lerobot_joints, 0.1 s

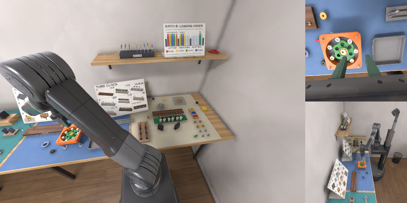R joints -61 43 75 0 61 60, 388 452 162, 0 0 -100, 1 -100 0, 42. Torso joints 495. Base. Head -9 41. Camera -86 -10 723, 74 -11 -66, -15 -99 0
{"j1.pos": -60.7, "j2.pos": 43.4, "j3.pos": 74.9, "j4.pos": 0.0, "j5.pos": 61.5, "j6.pos": 60.1, "grip.pos": 38, "t1.pos": 495.3, "forward.pos": 0.0, "left.pos": 0.0, "turn_left.pos": 0.0, "pan.pos": -8.5, "tilt.pos": 41.4}

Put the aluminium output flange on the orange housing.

{"j1.pos": -57.8, "j2.pos": 40.0, "j3.pos": 81.1, "j4.pos": 0.0, "j5.pos": 58.7, "j6.pos": 56.8, "grip.pos": 38, "t1.pos": 495.3, "forward.pos": 0.0, "left.pos": -0.1, "turn_left.pos": 0.0, "pan.pos": -8.5, "tilt.pos": 41.4}
